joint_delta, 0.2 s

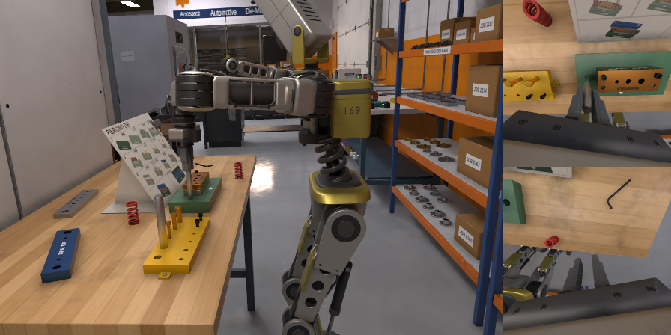R joints 123 85 -107 117 100 -103 12, 336 -385 1083, 0 0 -100, 34 -94 0, 18. L joints 97 30 -98 104 95 -84 59, 418 85 1000, 0 1 -100, -25 -97 -1, 15. Torso joints 451. Base. Camera 128 1194 1283, 8 -96 -25, -100 -8 -4

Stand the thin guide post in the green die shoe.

R500500500500500500500500 L486499493498486510500485 B500500500
